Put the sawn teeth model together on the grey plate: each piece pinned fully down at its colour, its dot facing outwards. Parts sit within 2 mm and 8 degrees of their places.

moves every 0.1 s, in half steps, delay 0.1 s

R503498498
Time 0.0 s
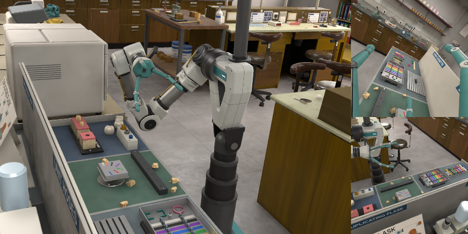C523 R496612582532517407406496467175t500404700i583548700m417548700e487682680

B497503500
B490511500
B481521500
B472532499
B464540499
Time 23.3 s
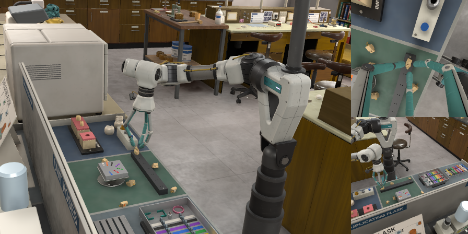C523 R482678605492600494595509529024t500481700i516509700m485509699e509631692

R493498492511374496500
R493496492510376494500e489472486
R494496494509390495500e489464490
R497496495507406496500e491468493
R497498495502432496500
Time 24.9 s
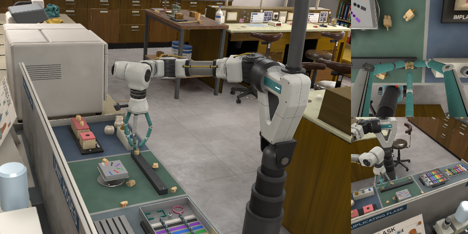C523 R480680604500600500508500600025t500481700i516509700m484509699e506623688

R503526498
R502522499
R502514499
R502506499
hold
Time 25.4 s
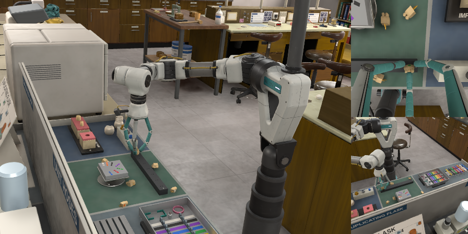C523 R480685604500600500507500600025t500481700i516509700m484509699e506625688

hold
Rt500506500i495498500m504498500
R503500498
R503500498502498499500t500506500i495497500m504497500
Rt500506500i495497500m500499500
Rt500503499i497498499m503498499
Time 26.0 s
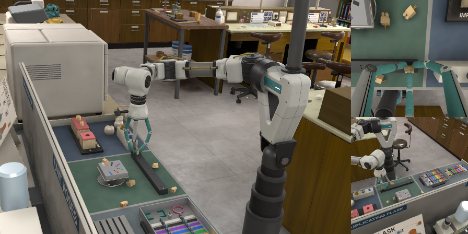C523 R481685604500600500507500600016t500487700i513507700m487508700e506625688

R503498501t500507497i492496496m510494496
Rt500508496i489495495m514492494
Ri490497496m513492495
Ri492499498
Rm513491495
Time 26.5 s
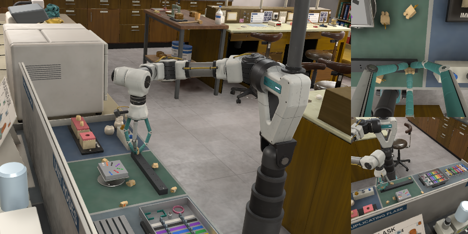C523 R481685604500600501506499600011t500490699i509504698m487508699e506625688

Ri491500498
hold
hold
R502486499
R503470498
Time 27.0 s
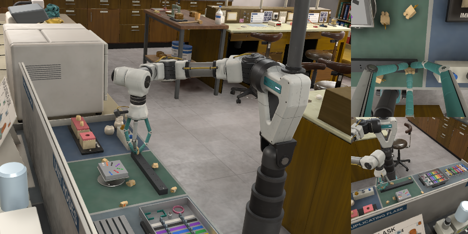C523 R481685604500600501506499600011t500490699i509504699m487508699e506625688

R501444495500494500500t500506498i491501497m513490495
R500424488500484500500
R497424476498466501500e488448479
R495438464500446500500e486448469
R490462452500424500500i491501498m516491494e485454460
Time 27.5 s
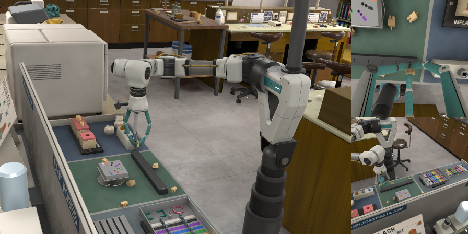C523 R480675603500600501499499600011t500490698i508505698m486507700e505620686

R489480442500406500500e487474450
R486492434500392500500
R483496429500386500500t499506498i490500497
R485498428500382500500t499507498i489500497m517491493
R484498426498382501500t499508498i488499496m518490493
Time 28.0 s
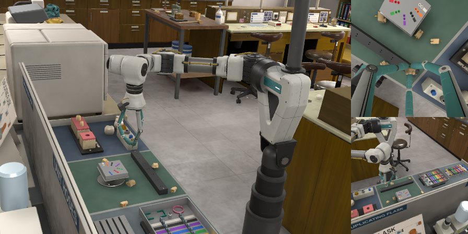C523 R477671592500600501441500581011t500491698i508505698m486507700e502614675

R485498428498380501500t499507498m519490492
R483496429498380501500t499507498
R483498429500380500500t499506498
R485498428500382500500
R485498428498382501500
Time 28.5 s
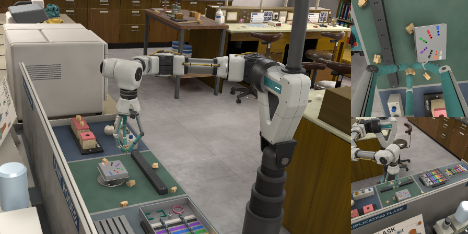C523 R474671578500600501401500512010t500492698i508505698m486508700e501612661

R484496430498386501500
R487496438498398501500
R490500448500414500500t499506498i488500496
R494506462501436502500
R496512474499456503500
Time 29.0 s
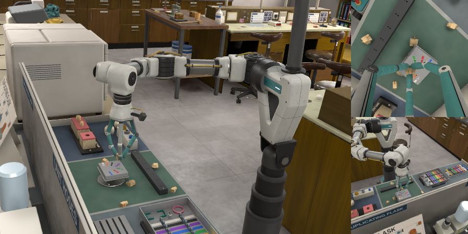C523 R470671564500600500419501442010t500492698i508505698m486508700e501610647

R499516487499476503500
R500518493
R502512496500496500500
R503506498
hold
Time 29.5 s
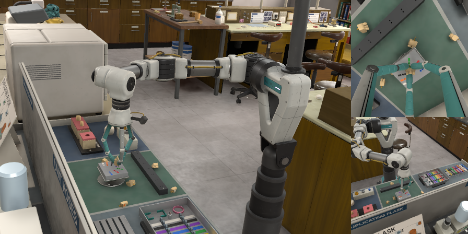C523 R469674561500600500432500427010t500492698i508506698m486508700e502611644

hold
Rt499506498m520489491
hold
hold
R504498500499498503500
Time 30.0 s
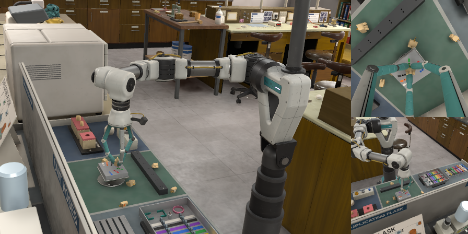C523 R469674561500600500432500427010t500492698i508506698m486508699e502611644

R505500501499498505500
R508500502496496509500
R509500504495496512500
R511500503494494513500
R511502503495494512500
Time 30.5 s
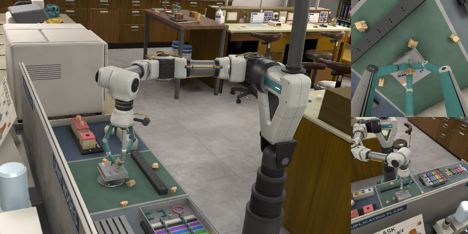C523 R470675562495600498434495425010t500492698i508506698m486508699e501611647

R508500502496496509500
R507500500
R504502500
R503506498
R502510499
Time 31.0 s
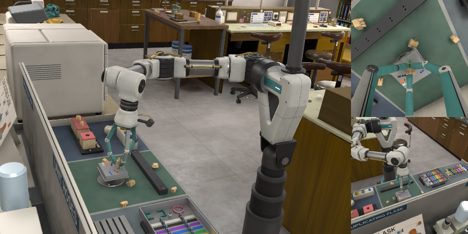C523 R471675562490599496436490424010t500492698i508506698m486508699e501611650

R502512499
R502512499
hold
hold
R502508499t499505498i489500497m521490492
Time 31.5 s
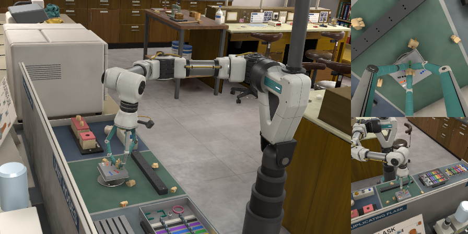C523 R470676562490599496436490424010t500492698i507506698m485508699e501612651

hold
hold
R504510500501498502500t499511496i481496493m533483484
R504512500501496502500t499514495i477494491m536481482
R506516499502492503500t499514495m535482483
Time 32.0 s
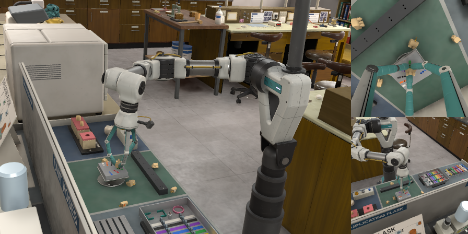C523 R470677562489599496436490424009t500493697i507506698m486508699e501612651

R507520500503490505500t499513495m533484484
R507522500503490505500t499512495
R507522500t498511496m533483484
R504514500502496503500t498509497i479496492
R502508499t498509498i479497492
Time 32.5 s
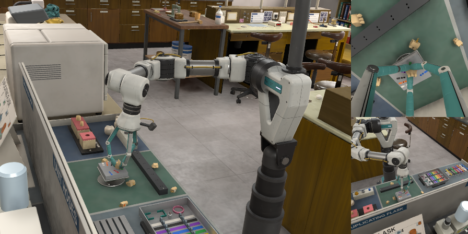C523 R471678562486599496441488420007t500496696i505504697m485510699e501612651

R502502499t498508498m534481484
R502498499t499506499i485497495m526486489
R502496499t500502499i494499498m509495497
Rt500500499i500501500m499500500
R502496499t500499499i501501500m499501500
